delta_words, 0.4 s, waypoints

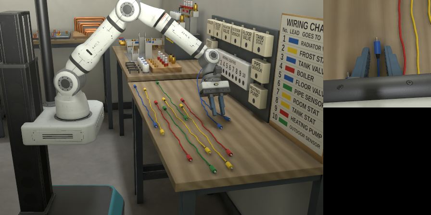R 221 468 1264, 13 82 -56, -97 0 -24, 23. Base. Camera 526, 0 33 94, 100 0 0

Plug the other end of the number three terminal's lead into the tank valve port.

R right 3 down 41 near 10 tipaway 0 B500500500
